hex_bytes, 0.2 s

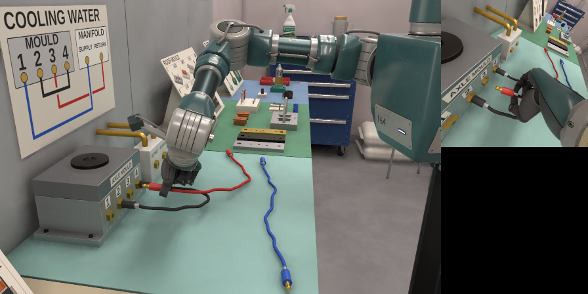R -122 400 796, -32 95 3, 11 0 99, 0, tips 17 35 106, 19 54 108, 7 45 63, -10 43 56, -22 42 51. Base. Camera 456, 0 34 94, 100 0 0

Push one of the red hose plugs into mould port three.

8308298F37DB7F68A1FEF800800800800800800800800800800800800800800800800800800
